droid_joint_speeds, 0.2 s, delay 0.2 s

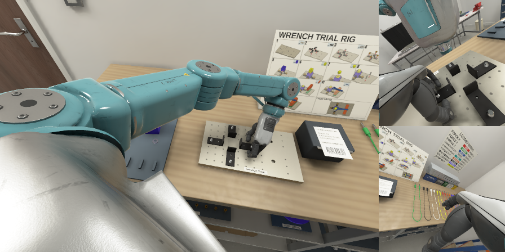R joints 144 50 -123 100 94 -65 46, 537 -279 344, 1 1 -100, 100 0 1, 96, tips 15 -12 123, 21 106 124, 4 106 125. L joints 78 15 -91 40 112 -101 -111, 473 181 12, -16 19 -97, 77 64 0, 23, tips 17 -21 106, 17 -73 108, 6 -43 73. Torso joints 346. Base. Head 50 50. Camera 105 59 518, 42 49 -76, 76 -65 0

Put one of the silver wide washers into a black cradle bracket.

[0.00, 0.00, 0.00, 0.00, 0.00, 0.00, 0.00, 0.00, 0.000, 0.000, 0.000, 0.000, 0.000, 0.000, 0.000, 0.000, 0.000, 0.00, 0.01, 0.00, 0.02, 0.00, 0.00, 0.01, 0.76, 0.000, 0.000, 0.000, 0.000, 0.000, 0.000, 0.000, 0.000, 0.000, 0.000, 0.000, 0.000, 0.00, 0.00, 0.00]
